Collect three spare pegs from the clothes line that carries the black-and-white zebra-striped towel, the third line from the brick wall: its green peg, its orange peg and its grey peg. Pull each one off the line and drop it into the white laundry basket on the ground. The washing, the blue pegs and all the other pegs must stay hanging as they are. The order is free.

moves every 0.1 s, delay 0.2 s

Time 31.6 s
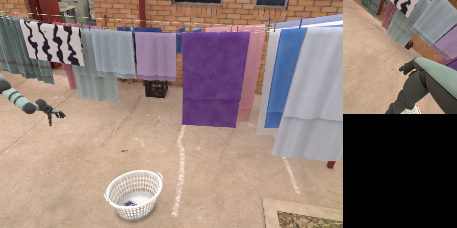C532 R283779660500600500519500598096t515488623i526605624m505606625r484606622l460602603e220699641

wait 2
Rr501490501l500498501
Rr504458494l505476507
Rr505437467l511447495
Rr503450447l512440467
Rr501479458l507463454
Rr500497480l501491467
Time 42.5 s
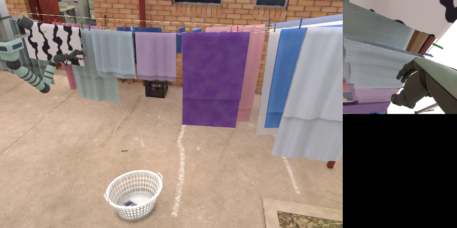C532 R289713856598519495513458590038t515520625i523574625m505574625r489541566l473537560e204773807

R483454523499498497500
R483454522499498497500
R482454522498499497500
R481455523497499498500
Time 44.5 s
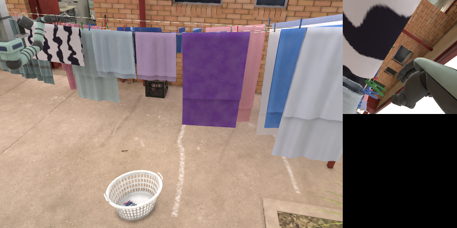C532 R264644911599509490510498599038t515520625i523574625m505574625r489541566l473537560e187690849

hold
hold
R504501498
R508503496501500500500
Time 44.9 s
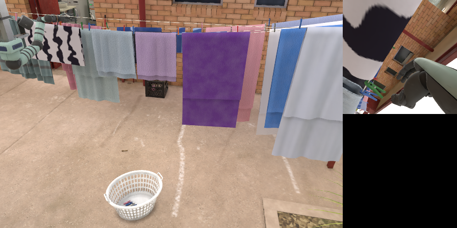C532 R263644911599509490510498599038t515520625i523574625m505574625r489541566l473537560e187690849

R514506494502500501500
R518508493503500501500
R520508493503500501500
R519508495502500501500
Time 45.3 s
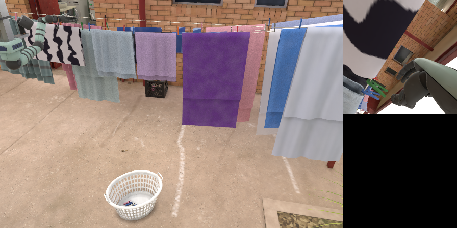C532 R268646909599510491510496599038t515520625i523574625m505574625r489541566l473537560e191694848

R517507496502500501500
R515506497
R512504498
R509504499
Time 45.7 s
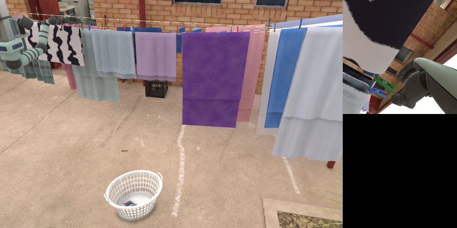C532 R276650907599512491510493599038t515520625i523574625m505574625r489541566l473537560e197698847

R505503499
R502501500
hold
hold
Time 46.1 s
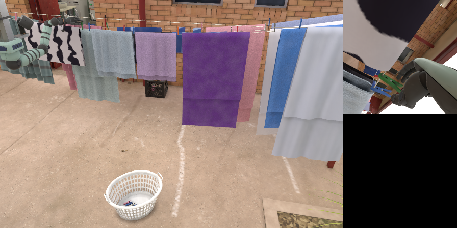C532 R279651907599512491510493599038t515520625i523574625m505574625r489541566l473537560e199699847

Rt500503500i500498500m500498500
Rt500506500i500495500m500495500
Rt500506500m500495500
Rt500505500i500495500m500495500
Rt500505500i500495500m500495500
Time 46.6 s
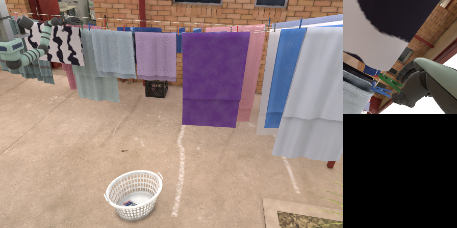C532 R279651907599511491510493599029t515525625i522570625m505569625r489541566l473537560e199699847

Rt500505500i500495500m500495500
Rt500505500i500495500m500495500
Rt500505500i500495500m500495500
Rt500505500i500495500m500495500
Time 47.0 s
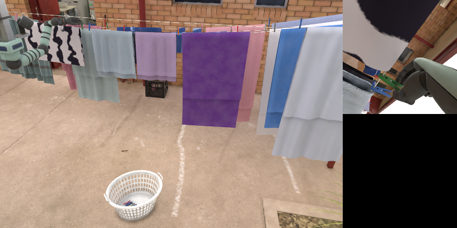C532 R279651907599511491510493599017t515531625i522564625m505563625r489541566l473537560e199699847

Rt500500499i499495500m500499500
Rt501508498i500497499m500496498
Rt502522492i499491496m500490495r500500498l500500498
Rt504535484i499485493m500485492r500500497
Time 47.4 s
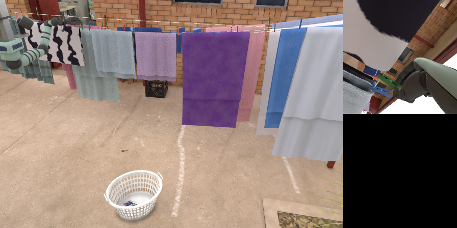C532 R279651907599511491510493599013t515532625i522560626m505561626r489541566l473537560e199699847

Rt505537481i499482492m500482491r500500497l500500497
Rt505533483i499482492m500484492r500500497
Rt504525488i499483493m500488494r500500497l500500498
Rt503518492i499487495m500492496r500500497l500500498
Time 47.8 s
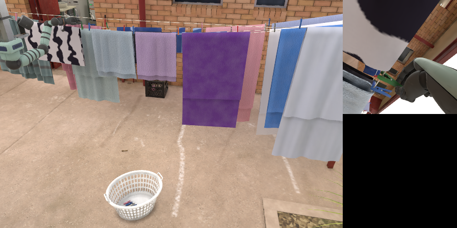C532 R279651907599511491510493599001t514541622i521558624m505556623r489541563l473537556e199699847

Rr500500497l500500498
Rt504519492m500492497r500501497l500500498
Rr500501497l500501498
hold
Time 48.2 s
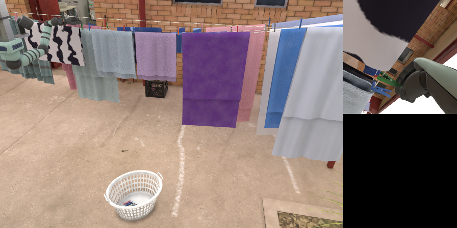C532 R279651907599511491510493599003t514539623i521558624m505557624r488541559l473537554e199699847

hold
Rt504521491i499488496r500501499l500501498
hold
hold
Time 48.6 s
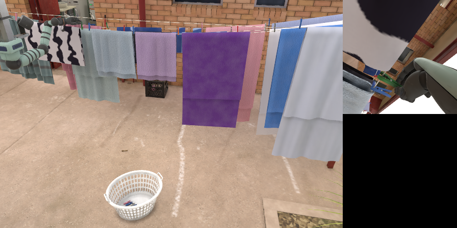C532 R279651907599511491510493599004t515538623i521558625m505557624r488542556l473539552e199699847

R500499500
R500495499
R500490499
R501486499
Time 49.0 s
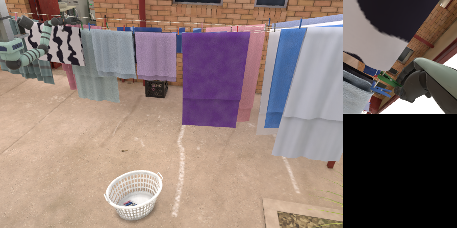C532 R279650907599511491510493599004t515538623i521558625m505557624r488543556l472539551e199698847

R501484498
R501486496
R501490494501501500500
R501496491502502500500
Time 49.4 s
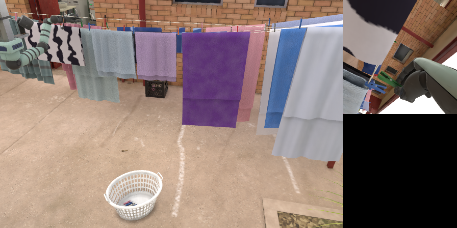C532 R280644906599511491510493599004t515538623i521558625m505557624r488543556l472539551e199693847

R501501487502502499500
R501507481502503499500t503521491i499487494l500501500
R502511475503504499500
R503518469504506499500
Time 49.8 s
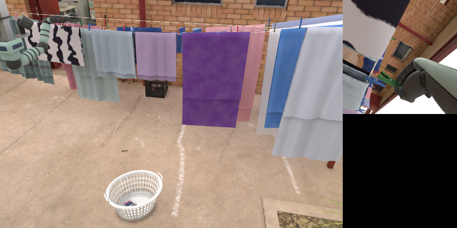C532 R280644900599511488513490599004t515538623i521558625m505557624r488543556l472539551e199696847

R504525464505507499500t504524489i499486494m500490495
R503532462505507499500t504528487i499484493m500488494
R503537462505508499500t505530484i499482492m500487493
R503541464505508499500
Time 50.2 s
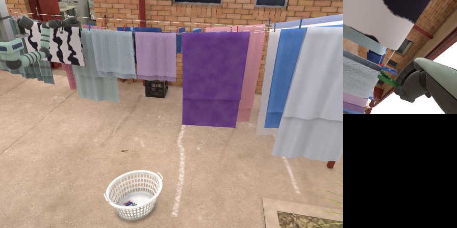C532 R282654884597510480521482596002t514539623i521558624m505556624r488543556l472540551e200711846

R503542466505507499500t506530485i498481492m500486493
R503543467505507500500
R503544468504507500500
R503545469504507500500
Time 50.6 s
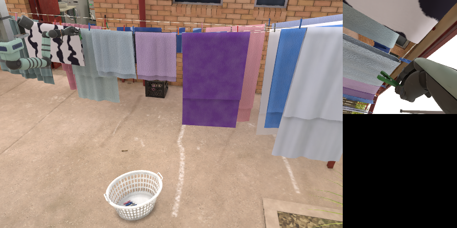C532 R283673869595511471531475592001t514540623i521557624m505555624r488543556l472540551e201733840

R502545469504507500500t505528486i499483492m500489494
R502544470504506501500t505529486i499482492m500488494
R501544470503506501500t505528486m500489494
R501545470503506501500t505524489i499484493m500490495r500501499
